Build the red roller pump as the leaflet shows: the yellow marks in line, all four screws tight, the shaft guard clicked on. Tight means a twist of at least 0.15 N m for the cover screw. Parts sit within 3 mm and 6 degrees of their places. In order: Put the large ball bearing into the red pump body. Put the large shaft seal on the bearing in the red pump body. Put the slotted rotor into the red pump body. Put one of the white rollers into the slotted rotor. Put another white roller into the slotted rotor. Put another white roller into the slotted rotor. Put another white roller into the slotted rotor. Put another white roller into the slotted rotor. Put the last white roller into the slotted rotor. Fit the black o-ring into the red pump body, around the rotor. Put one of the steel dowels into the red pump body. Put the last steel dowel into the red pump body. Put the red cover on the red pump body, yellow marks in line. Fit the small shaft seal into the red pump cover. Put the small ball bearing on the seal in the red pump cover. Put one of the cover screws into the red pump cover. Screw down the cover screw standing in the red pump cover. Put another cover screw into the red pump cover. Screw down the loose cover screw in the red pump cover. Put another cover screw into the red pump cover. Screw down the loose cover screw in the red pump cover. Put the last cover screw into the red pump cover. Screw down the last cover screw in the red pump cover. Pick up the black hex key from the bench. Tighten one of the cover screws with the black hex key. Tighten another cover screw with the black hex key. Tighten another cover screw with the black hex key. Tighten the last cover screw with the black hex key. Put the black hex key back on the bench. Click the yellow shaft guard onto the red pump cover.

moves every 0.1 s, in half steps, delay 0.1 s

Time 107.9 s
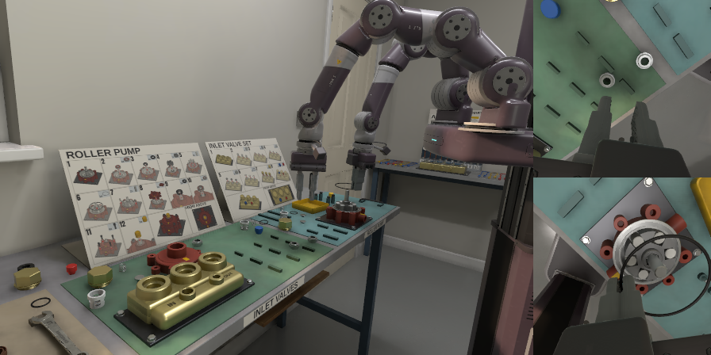C511 R582559522497600504463496593004e613439525 L530556471500600500600500501024e566439460

hold
hold
hold
hold
R502512498
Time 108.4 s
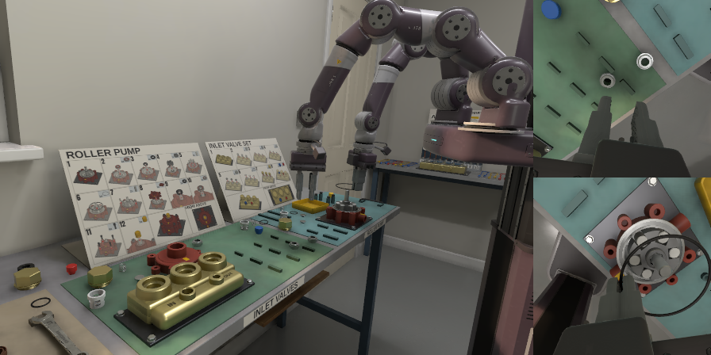C511 R582559521498600503463496593004e613438524 L530556471500600500600500501024e566439460

R500530498
R502556500
R502572500
R502562500
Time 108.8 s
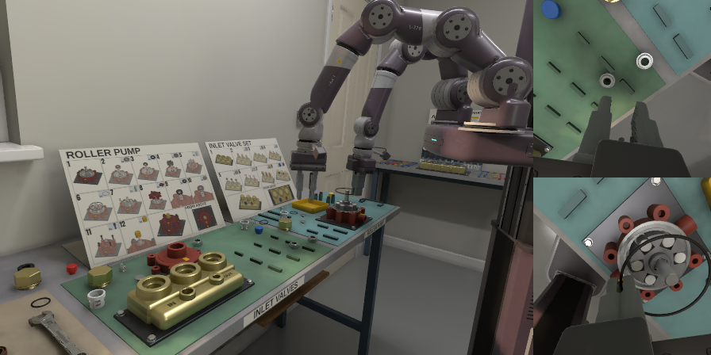C511 R582566521498600503463496593004e610444524 L530556471500600500600500501024e566439460

R502540500
R504528501
R504526501
R500516502
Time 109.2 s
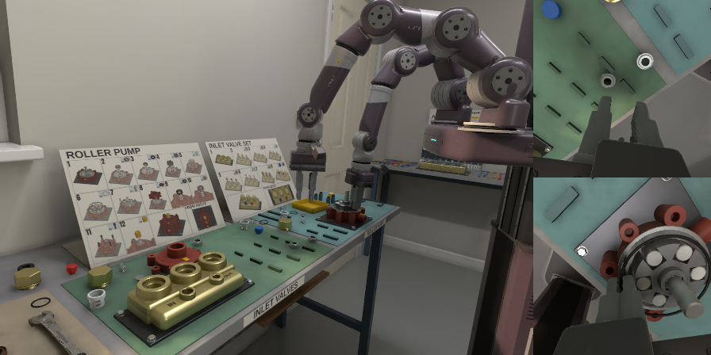C511 R582576521498600503463496593004e606453523 L530556471500600500600500501024e566439460

R499506504
R499500504
R502498502500500500510
R502498500500500500505
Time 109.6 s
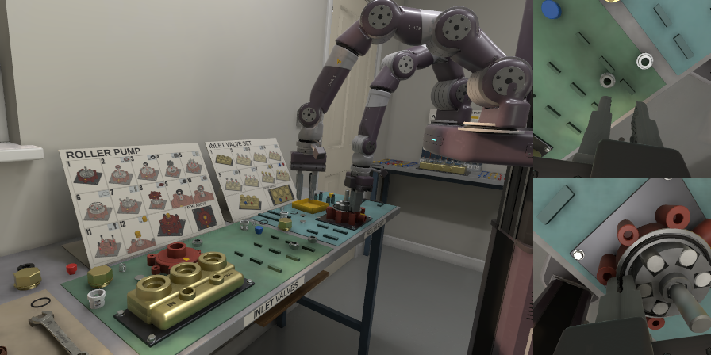C511 R582579522498600503463496593004e605455523 L530556471500600500600500501024e566439460

hold
R504496503
R505496497
hold
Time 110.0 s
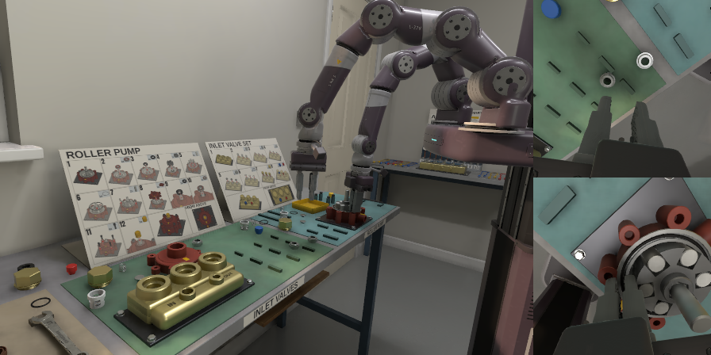C511 R582578521498600503463497593008e605455523 L530556471500600500600500501024e566439460

hold
hold
R502484500
R502466500
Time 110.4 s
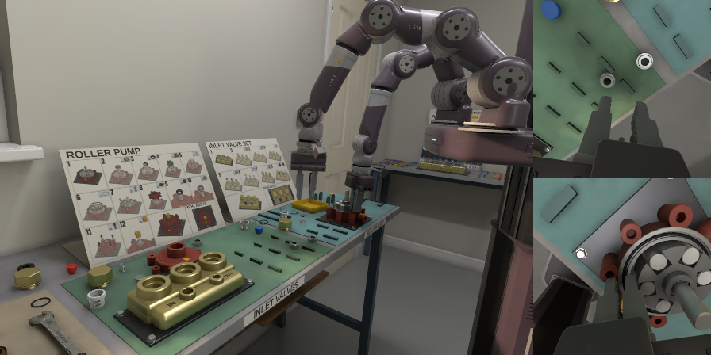C511 R582578521498600503463496593008e606454523 L530556471500600500600500501024e566439460

R502442500
R503424505500500500514
R508418524
R512426547
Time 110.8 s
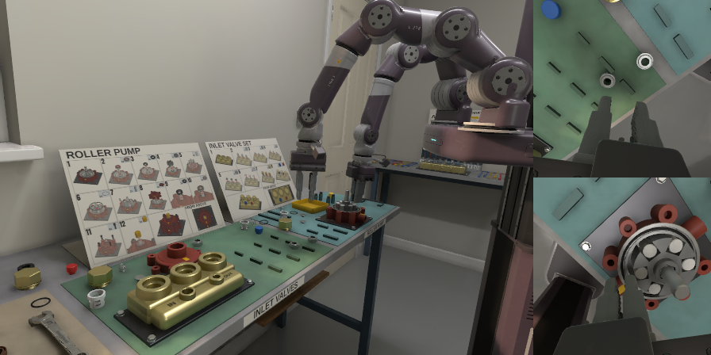C511 R582570521497600503463496593008e609445524 L530556471500600500600500501024e566439460

R518460574498498498500
R520494595
R523514603
R523518603e503516565 Le498500500
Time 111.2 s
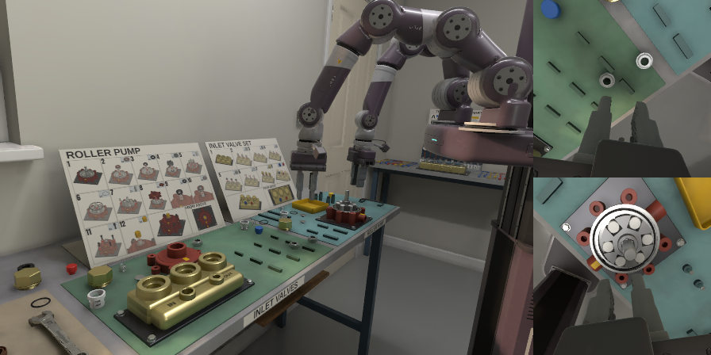C511 R585558535498600501462498593022e613436533 L530556471500600500600500501024e566439460

R525518604500502498500e505516566
R525516604e504518570
R527516606502500498500e509520568 Le498502500
R525520602
